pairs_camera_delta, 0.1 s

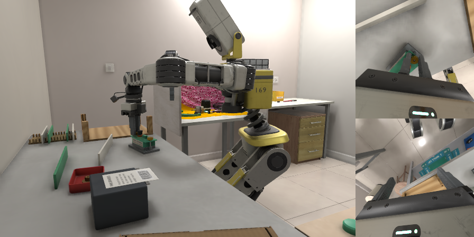R -29 -111 1295, 2 99 17, 1 17 -99, 110. L -174 52 1011, 2 98 17, 42 -16 89, 20. Base. Camera 1022, -2 -99 -17

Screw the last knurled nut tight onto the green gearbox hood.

R: position x=-1 y=+0 z=+0 rotation rx=+0.0 ry=+0.0 rz=-0.1 | L: position x=+0 y=+7 z=+1 rotation rx=+0.0 ry=+0.9 rz=-0.3 grip=-20 | base forward=+0 left=+0 turn_left=+0.0
